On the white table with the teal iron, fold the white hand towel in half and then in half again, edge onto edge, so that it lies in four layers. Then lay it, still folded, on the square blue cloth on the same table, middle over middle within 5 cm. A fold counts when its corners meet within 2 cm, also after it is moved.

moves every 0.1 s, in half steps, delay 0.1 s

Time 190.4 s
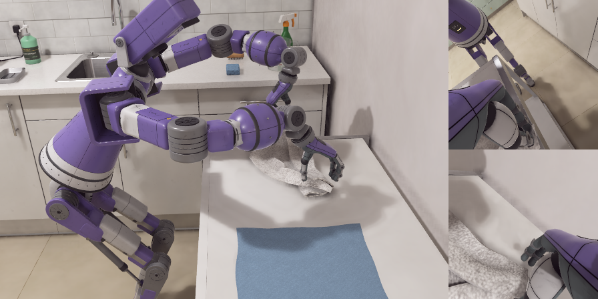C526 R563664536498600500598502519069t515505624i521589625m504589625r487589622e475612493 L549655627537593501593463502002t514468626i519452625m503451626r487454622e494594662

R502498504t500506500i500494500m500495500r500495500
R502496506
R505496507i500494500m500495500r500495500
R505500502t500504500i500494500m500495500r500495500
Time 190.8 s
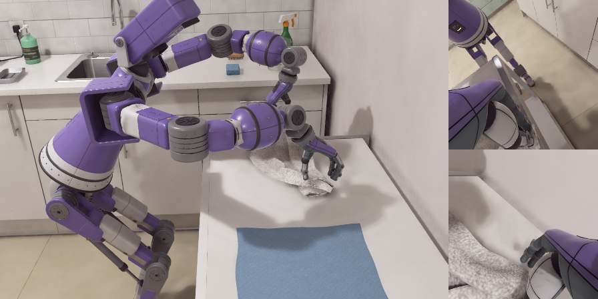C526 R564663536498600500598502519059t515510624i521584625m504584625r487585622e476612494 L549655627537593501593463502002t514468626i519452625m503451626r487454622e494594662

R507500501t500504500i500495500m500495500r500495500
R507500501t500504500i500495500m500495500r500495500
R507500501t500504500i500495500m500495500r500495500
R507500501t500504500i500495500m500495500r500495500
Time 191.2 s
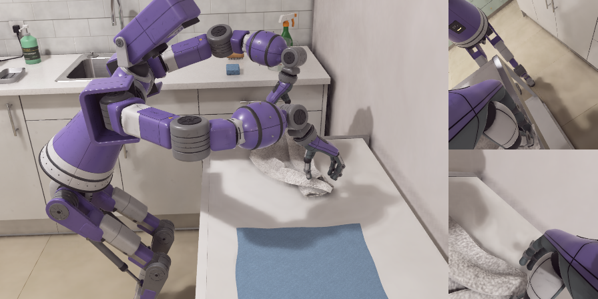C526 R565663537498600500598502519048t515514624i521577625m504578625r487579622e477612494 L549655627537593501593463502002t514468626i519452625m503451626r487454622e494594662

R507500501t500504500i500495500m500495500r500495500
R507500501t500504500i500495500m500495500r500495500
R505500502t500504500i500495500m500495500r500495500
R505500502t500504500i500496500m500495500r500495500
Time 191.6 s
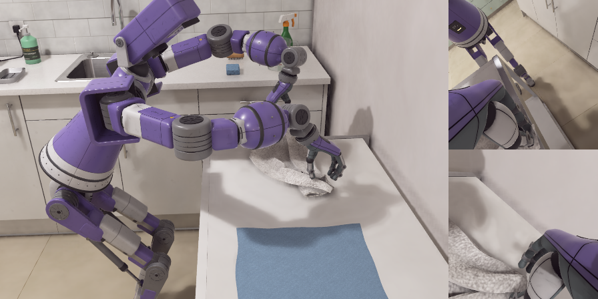C526 R567663537498600500598502519038t515519624i521571625m504572625r487573622e478612496 L549655627537593501593463502002t514468626i519452625m503451626r487454622e494594662

R507500501t500504500i500495500m500495500r500495500
R507500501t500505500i500495500m500495500r500495500
R507500501t500505500m500495500r500495500
R507500501t500505500i500495500m500495500r500495500
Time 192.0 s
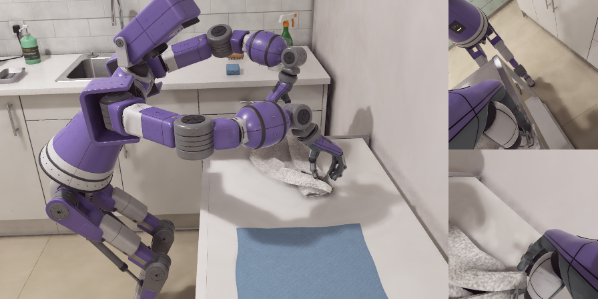C526 R568663537498600500598502519027t515524625i521565625m504566625r487567622e479612497 L549655627537593501593463502002t514468626i519452625m503451626r487454622e494594662

R507500501t500505500i500495500m500495500r500495500
R506500500t500505500i500495500m500495500r500495500
R506500500t500505500i500495500m500495500r500495500
R507500501t500505500i500495500m500495500r500495500
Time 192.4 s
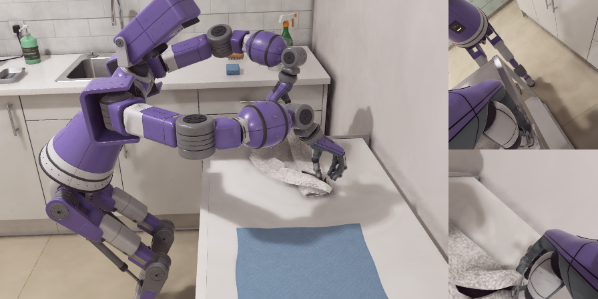C526 R569663537498600500598502519017t515529625i521561626m504560625r487560622e480612498 L549655627537593501593463502002t514468626i519452625m503451626r487454622e494594662

R506500504t500506500i500494500m500495500r500495500
R505500502t500506500i500494500m500494500r500494500
R507500501t500506500i500494500m500494500r500494500
R507500501t500506500i500494500m500494500r500494500
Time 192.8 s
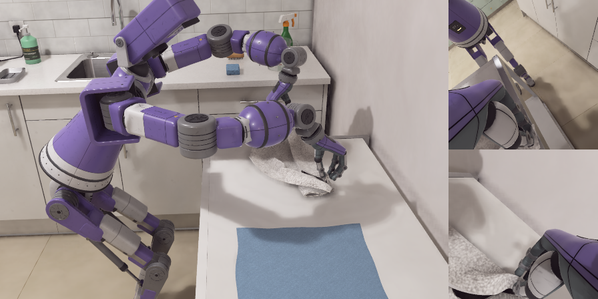C526 R571663538498600500598502519004t515535625i521554626m504554626r487554622e481613499 L549655627537593501593463502002t514468626i519452625m503451626r487454622e494594662

R505500502t500507500i500493499m500494500r500494500
R504498498t500509499m500494499r500495500
R502498499t500509497i499495498m501496498
Rt501517495i498491497m501494497
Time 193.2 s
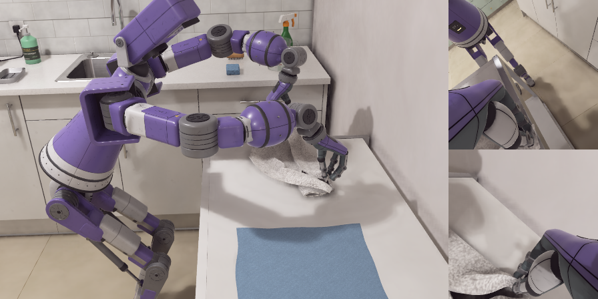C526 R572663538498600500598502519001t516535626i522551626m503550627r487547622e482613499 L549655627537593501593463502002t514468626i519452625m503451626r487454622e494594662

Rt501524492i498488495m501492496
Rt502526491i498488495
hold
hold
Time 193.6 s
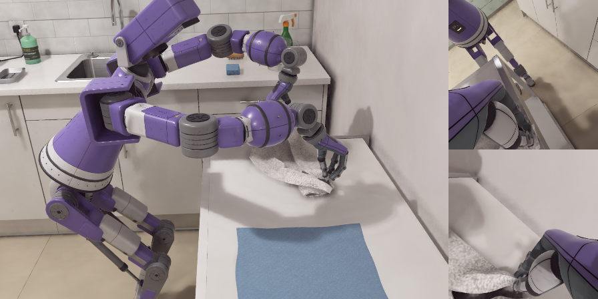C526 R572663538498600500598502519000t515537626i519552626m503549626r487547622e482613499 L549655627537593501593463502002t514468626i519452625m503451626r487454622e494594662

R498486501
R496470500
R493458499
R493458499
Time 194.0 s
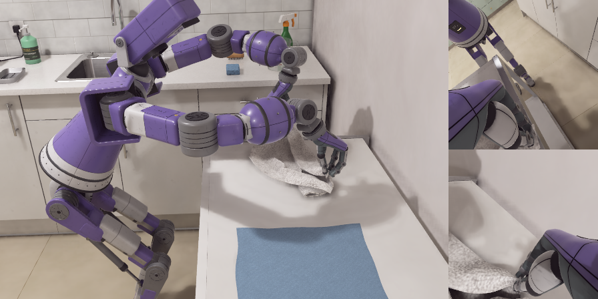C526 R571658538499600500598501519000t515537626i519552626m503549626r487547622e481611499 L549655627537593501593463502002t514468626i519452625m503451626r487454622e494594662

R494456500
R494456500e497474497
R494460500e495476498
R496466500
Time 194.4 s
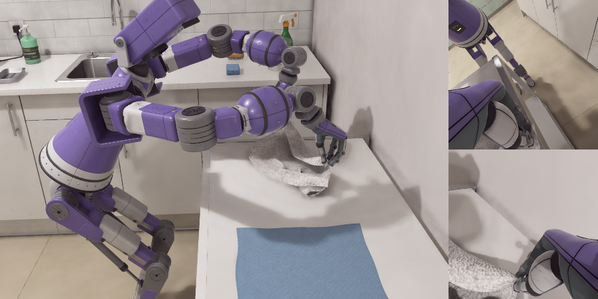C526 R569649538499600500598501519000t515537626i519552626m503549626r487547622e480606498 L549655627537593501593463502002t514468626i519452625m503451626r487454622e494594662

R497480499
hold
hold
hold
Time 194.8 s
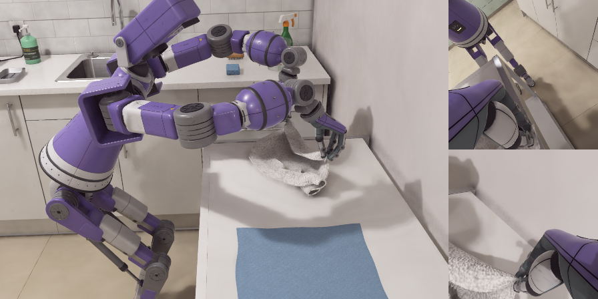C526 R569647538498600500598502519000t515537626i519552626m503549626r487547622e480606498 L549655627537593501593463502002t514468626i519452625m503451626r487454622e494594662

hold
hold
R486486497500502500500t502525490i501485494 L491480499t503474491
R469468493500504500500t503526490i501484494m502492496 L480460500t503473490i500513494m502509495
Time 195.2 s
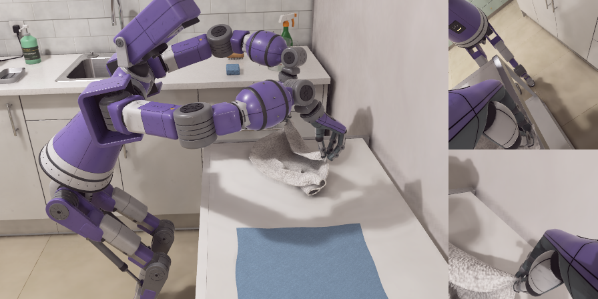C526 R568646538498600500598502519000t515537626i519552626m503549626r487547622e479605498 L548654627537593501593463502002t514468626i519452625m503451626r487454622e494593662

R457452490499504498500 L470442500
R452448488499504498500 L467436499
R450446489500504500500t501527490 L467432499
R447444487500506500500 L467432499i495511495
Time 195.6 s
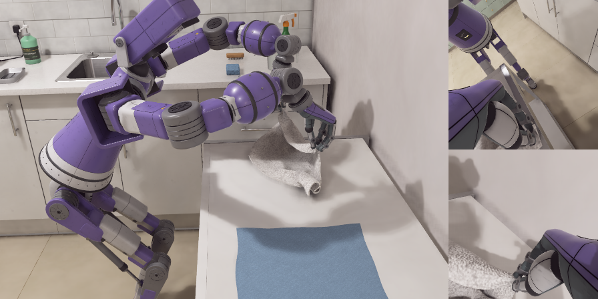C526 R559636535500600500599500516000t517536626i523550626m504546625r487547622e473602492 L542642627537593501593463502002t517469626i524453625m505451626r487452622e490586666

R445444488500506500500 L465432499
R447446487500506500500 L463434500498500501500i497513494
R449448487e466478482 L463434500m500508496
R448448489500504500500e467478483 L462436498t502473490
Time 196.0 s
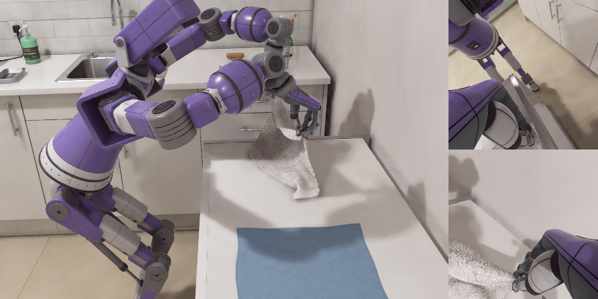C526 R548625533500600500599500512000t517537626i523551626m504546625r487547622e466599487 L535628627537593500593463502001t515468626i517451625m505452626r487453622e486579670

R445448488500506500500 L462442498
R445450488 L462448498501500502500
R443450489501504502500 L463450500e478470505
R444450491501504502500 L463450500e477468503
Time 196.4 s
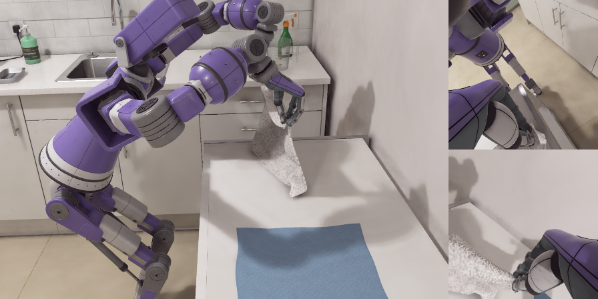C526 R536614531501600500600499508000t517537626i523551626m504546625r487547622e459596484 L527616626537593501593463502001t515468626i517451625m505452626r487453622e481573672

R441450488501506502500e480502489 L461450499499500503500
R443452489500506500500e484500492 L461452499
R445454488e482496492 L461452499500500504500
R443452489500504500500e488494496 L459452500
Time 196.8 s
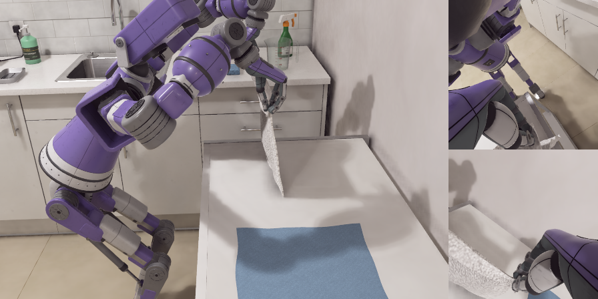C526 R525604528501600500600499505000t517537626i523551626m504546625r487547622e454596482 L519606626535594500594465502001t515468626i517451625m505452626r487453622e476568673

R443454487501504502500 L459456500
R445456488501504502500 L461460499
R452462490 L465468499501500502500e488492507
R458468492498502501500 L468472501e495500509
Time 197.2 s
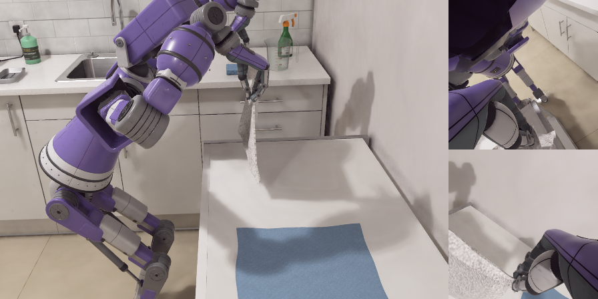C526 R513595526501600501600499502000t517537626i523551626m504546625r487547622e451595481 L510598626535594500594465501001t515468626i517451625m505452626r487453622e473564675

R464474491 L472478501e496502510
R468478492 L475482502
R482488492 L483490501
R494496496
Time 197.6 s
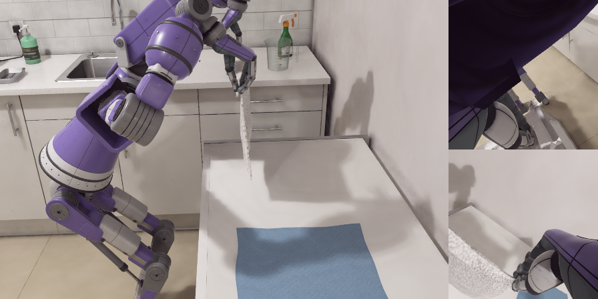C526 R507591525501600500600499502000t517537626i523551626m504546625r487547622e449594480 L505594626534594500594466501001t515468626i517451625m505452626r487453622e471564676

hold
hold
hold
hold
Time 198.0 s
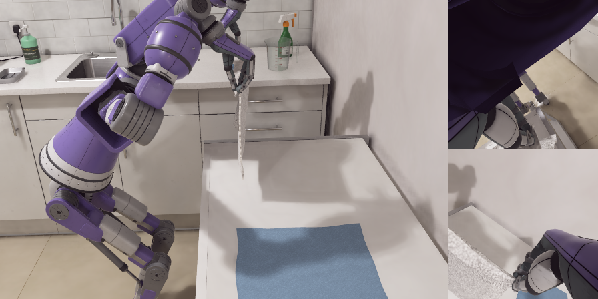C526 R507591525500600500600500502000t517537626i523551626m504546625r487547622e449593480 L505594626534594500594466501001t515468626i517451625m505452626r487453622e471564676

hold
hold
hold
hold
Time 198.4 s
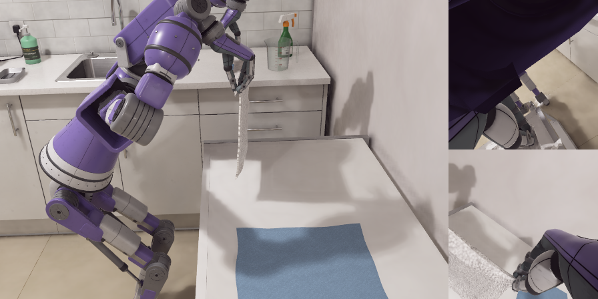C526 R507591525500600500600500502000t517537626i523551626m504546625r487547622e449593480 L505594626534594500594466501001t515468626i517451625m505452626r487453622e471564676

hold
hold
hold
hold
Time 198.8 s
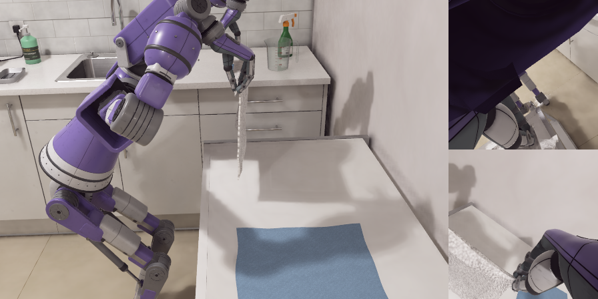C526 R507591525500600500600500502000t517537626i523551626m504546625r487547622e449593480 L505594626534594500594466501001t515468626i517451625m505452626r487453622e471564676

hold
hold
hold
hold
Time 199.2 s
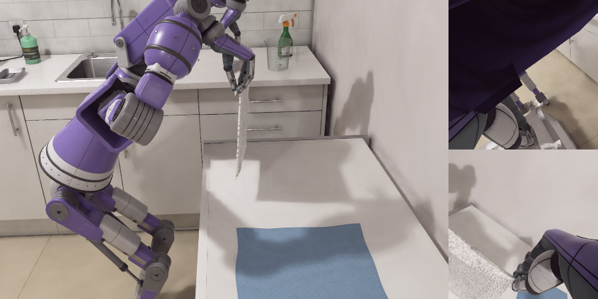C526 R507591525500600500600500502000t517537626i523551626m504546625r487547622e449593480 L505594626534594500594466501001t515468626i517451625m505452626r487453622e471564676

hold
hold
hold
hold
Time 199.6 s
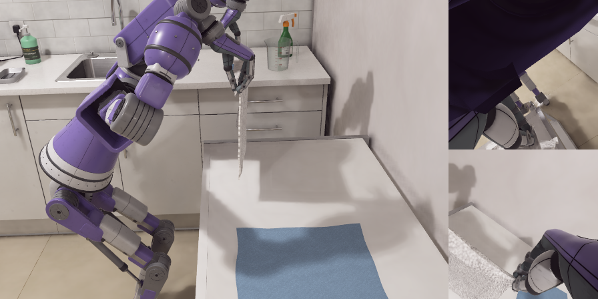C526 R507591525500600500600500502000t517537626i523551626m504546625r487547622e449593480 L505594626534594500594466501001t515468626i517451625m505452626r487453622e471564676

hold
hold
hold
hold
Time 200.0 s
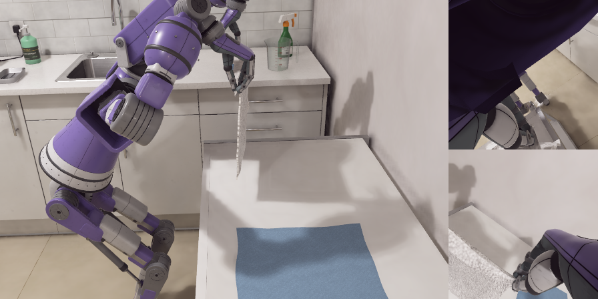C526 R507591525500600500600500502000t517537626i523551626m504546625r487547622e449593480 L505594626534594500594466501001t515468626i517451625m505452626r487453622e471564676

hold
hold
hold
hold
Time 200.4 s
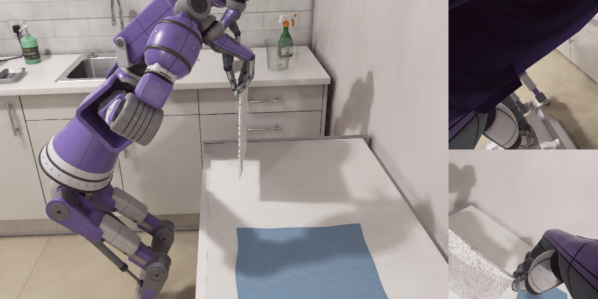C526 R507591525500600500600500502000t517537626i523551626m504546625r487547622e449593480 L505594626534594500594466501001t515468626i517451625m505452626r487453622e471564676

hold
hold
R511520500 L510520502
R522540500 L519540503
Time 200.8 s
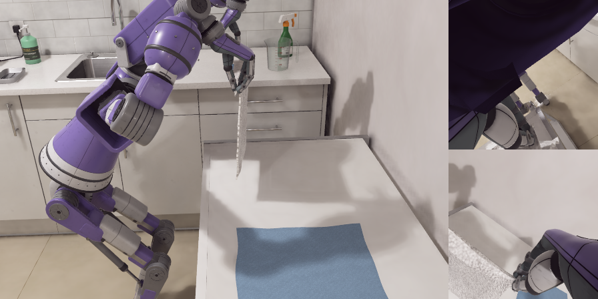C526 R507592525500600500600500502000t517537626i523551626m504546625r487547622e449594480 L505595626534594500594466501001t515468626i517451625m505452626r487453622e472564676

R530556500 L528556504
R532560499 L529560503
R532560499 L529560503
R537560500 L531560502
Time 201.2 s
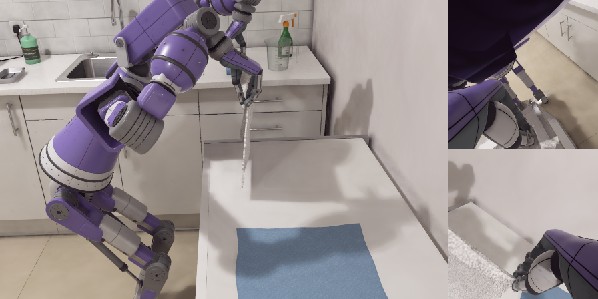C526 R513603525500600500600500502000t517537626i523551626m504546625r487547622e449599479 L511606626534594500594466501001t515468626i517451625m505452626r487453622e476569678

R546560500 L540560503
R554560499 L549560503501498497500
R560558499 L554556504e521522489
R563558500 L557556502500500496500e522522484
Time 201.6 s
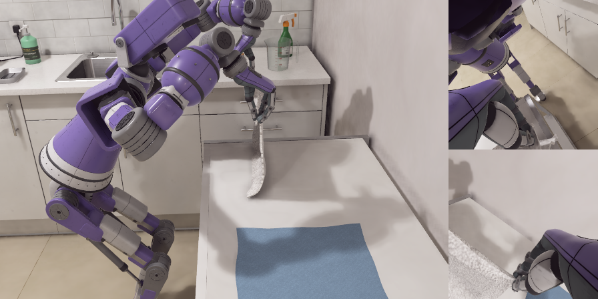C526 R523614526500600500600500502000t517537626i523551626m504546625r487547622e451602479 L519617626535594501594465502001t515468626i517451625m505452626r487453622e480574676

R563558500e520510507 L559556501
R565558499e524506510 L560556503
R565558499 L558556504501500497500
R565558499 L558556504500500496500
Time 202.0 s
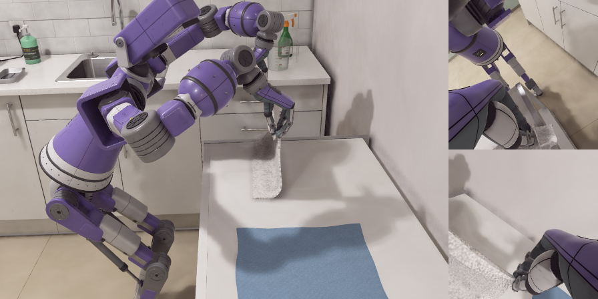C526 R535626526500600500600500502000t517537626i523551626m504546625r487547622e456604481 L531628626536593500593464502001t515468626i517451625m505452626r487453622e485580672

R563556500 L557556502500500496500
R563558500 L560554503500500496500
R565556499 L560554503
R565550499 L558548504500498496500
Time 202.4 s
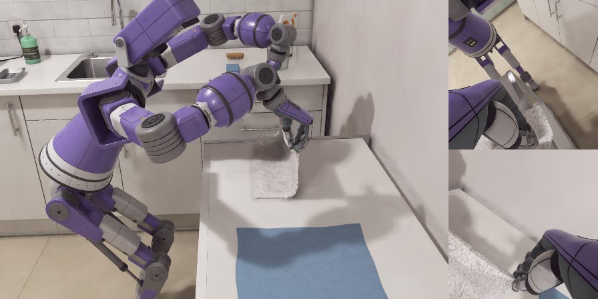C526 R548636526500600500600500502000t517537626i523551626m504546625r487547622e463607484 L543639626538593500593462501001t515468626i517451625m505452626r487453622e491587667

R558542499 L551540503502498495500
R554538499 L545532503501500493500
R551534498e531504522 L543528504501500493500
R551530498e529500523 L543526504501500493500
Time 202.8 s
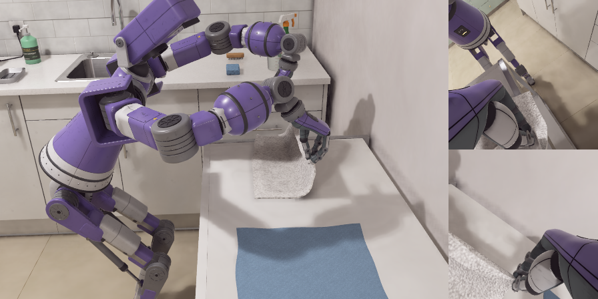C526 R559644526500600500600500502000t517537626i523551626m504546625r487547622e470609489 L552645627541591500591459502001t515468626i517451625m505452626r487453622e494592660

R547524498 L540522503
R540522498 L534520503500500496500
R525514498 L520512502500500496500
hold
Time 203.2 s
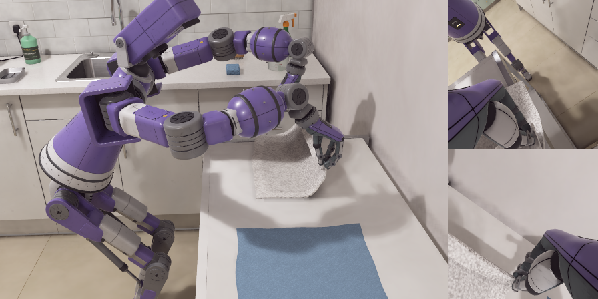C526 R567648526500600500600500502000t517537626i523551626m504546625r487547622e475609493 L559649627543590500590457502001t515468626i517451625m505452626r487453622e496596655

hold
hold
hold
hold
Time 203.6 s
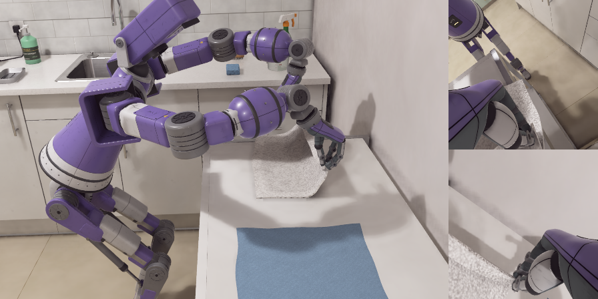C526 R567648526500600500600500502000t517537626i523551626m504546625r487547622e475609493 L559649627544590500590456502001t515468626i517451625m505452626r487453622e496596655

L502502504
R495504498501500502500 L497502503
R477508497500502506500 L489504505502500504500
R456512494499504509500 L479506507501502508500
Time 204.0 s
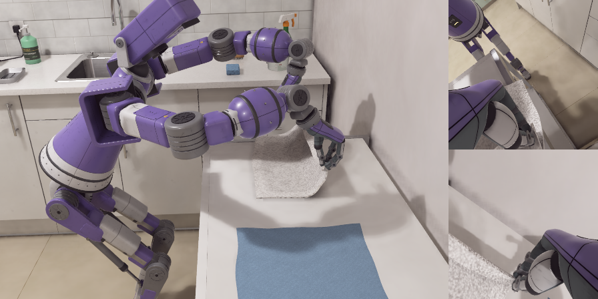C526 R565648526498600501600502501000t517537626i523551626m504546625r487547622e474609492 L558649627543590500590457501001t515468626i517451625m505452626r487453622e496596656

R437516494499506513500 L468510507500504511500
R428520493499506518500 L464512507499504513500
R430524494499506518500 L464514507501504517500
R437526494500504520500 L462520507501504523500
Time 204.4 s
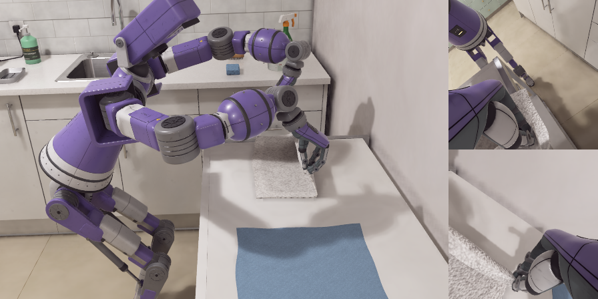C526 R551651526488599501599512497000t517537626i523551626m504546625r487547622e468610487 L550651627534594499594466499001t515468626i517451625m505452626r487453622e495596659

R442530496500504520500 L460526508502504532500
R445532497500502520500e485500489 L460530508503504538500
R449534497500502520500 L464532507504504540500
R457532496501502517500 L467530505504502535500e509528466
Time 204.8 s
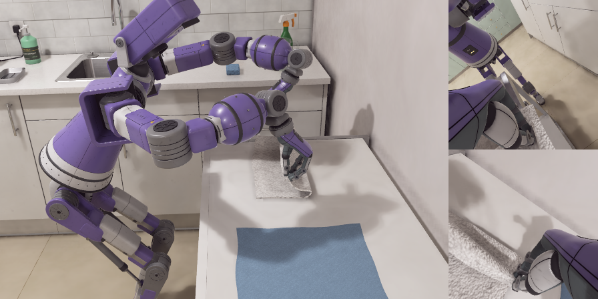C526 R539657526476597501597524495000t517537626i523551626m504546625r487547622e465611485 L542656628511599499599489495001t515468626i517451625m505451626r487453622e497602656

R466530497501502513500 L474530504503502527500e507516469
R471528497499502509500 L479526507501502519500e503508481
R477526497 L481524506501500513500e502506495
R480528498499500503500 L481528506502500510500
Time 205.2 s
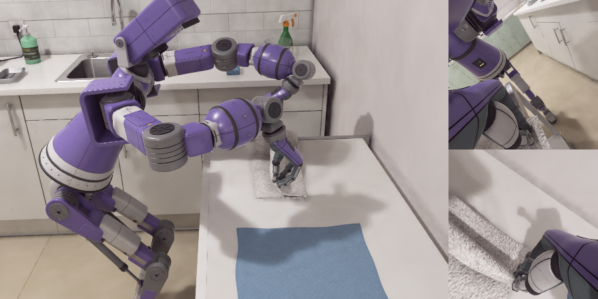C526 R533662526470595502595530494000t517537626i523551626m504546625r487547622e462612483 L536661628496600499600504494001t515467626i517451625m505451626r487453622e498604652

R482530499 L483530505504500509500
R481530497 L485528506503500507500
L493514503
L498506505
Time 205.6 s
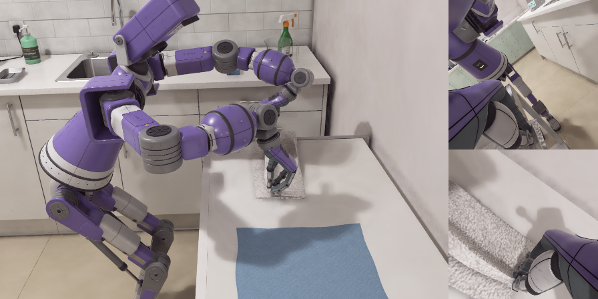C526 R530666527469595502595531494000t517537626i523551626m504546625r487547622e460613482 L533665628492600500599508494001t515467626i517451625m505451626r487453622e498606652

R498504496
hold
R500504496
R502502495500500506500
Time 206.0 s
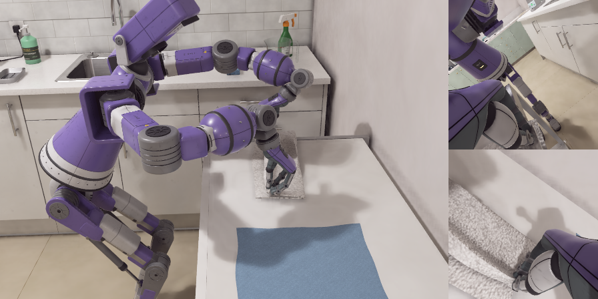C526 R530666527469595502595531494000t517537626i523551626m504546625r487547622e460613482 L533666628492600500599508494001t515467626i517451625m505451626r487453622e498606653

R503500497501500513500
R503496497500500522500
R505492496500500526500
R505492496500498530500
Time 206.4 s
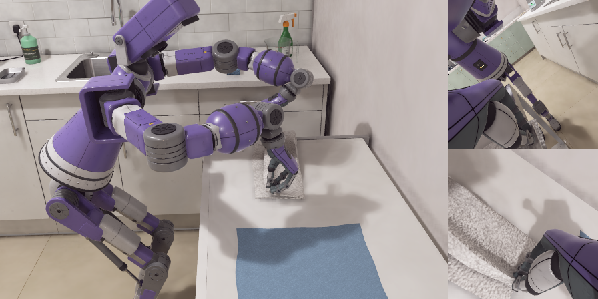C526 R530665527457590503590543495000t517537626i523551626m504546625r487547622e465612485 L533666628492600500599508494001t515467626i517451625m505451626r487453622e498606653

R505492496501498534500
R505492496501500534500
R503492497502500530500
R503494497500500520500
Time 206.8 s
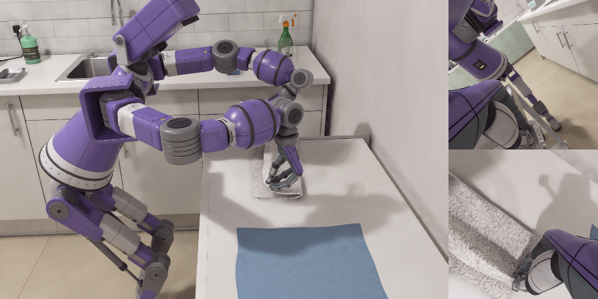C526 R530663527438579504578562496000t517537626i523551626m504546625r487547622e474611491 L533666628491600500599508494001t515467626i517451625m505451626r487453622e498606653

R502498495499500513500
R500500496
hold
R500502496498498501500
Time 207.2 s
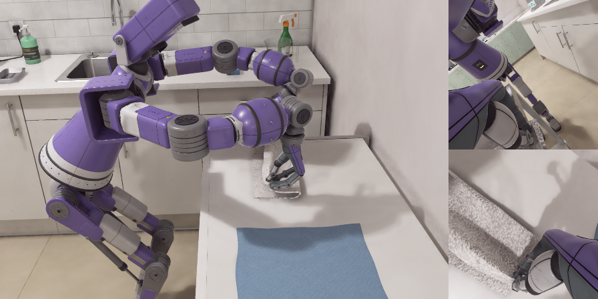C526 R530662527434575505575566496000t517537626i523551626m504546625r487547622e476611494 L533666628491600500599508494001t515467626i517451625m505451626r487453622e498606653

hold
hold
hold
R500512496499500509500 L502504504
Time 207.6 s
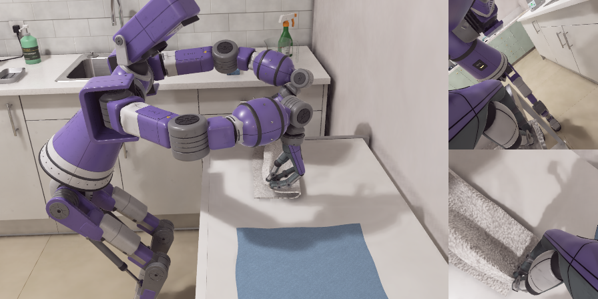C526 R530662527434575504575567496000t517537626i523551626m504546625r487547622e476611494 L533666628491600500599508494001t515467626i517451625m505451626r487453622e498606653

R500518496500500515500
R498522496 L502506504
R496518495500500504500 Lt502474491m500508496r501500500
R496512495t499515494i498496498m500504500r499508501 Lt501484494i503507497m500499498r500492501
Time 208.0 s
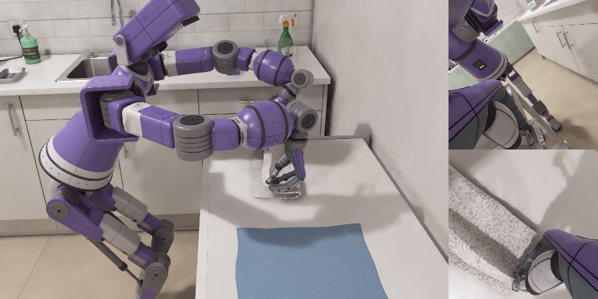C526 R529665527429570504570572496000t517537626i523551626m504546625r487547622e478613496 L533666628491600500599509494001t515467626i517451625m504451626r487453622e498607652

Rt498494498i499514501m499518501r499520502 Lt500503498i503490501m499486500r499480502
Rt498478499i499522500m500529502r499529501 L500504504t500517499i502474501m500474500r499468501
Rt498473499i499524498m500531500r501525499 Lt500520499i502474500m500477499r501476500
Ri499519498m501518499 Lt500517500i501481499r502488498
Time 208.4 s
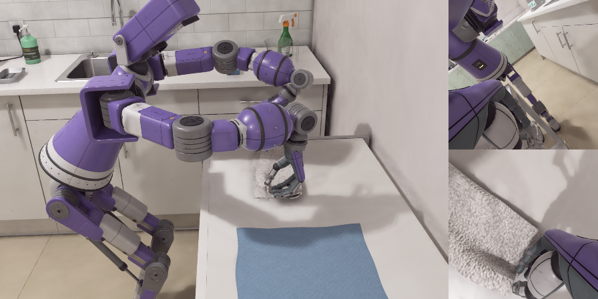C526 R529665526428570504570572496035t515521625i522571626m504572626r486574623e478613496 L533666629492600500599508494034t515479624i520430626m504429626r487425623e498606653

Rt500492499i499509499m500507499 Lt500507500i501490499m500491499r501495498
Rt500499500 Li500496500m500496500
hold
hold
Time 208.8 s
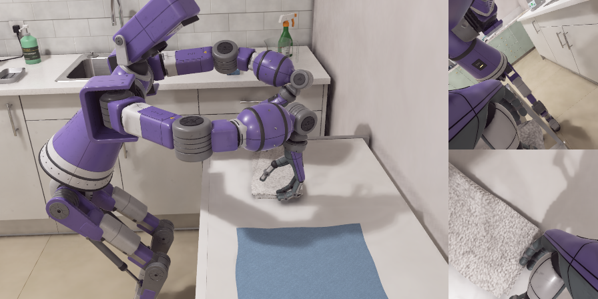C526 R529665526428570504570572496050t515514624i521579625m504580625r487579622e478613496 L533666629492600501599508494050t515486624i521421626m504421625r488420621e498607653

hold
R497500499 L498500501
R494500500i500501501 L496500500
R491500499 L494498500
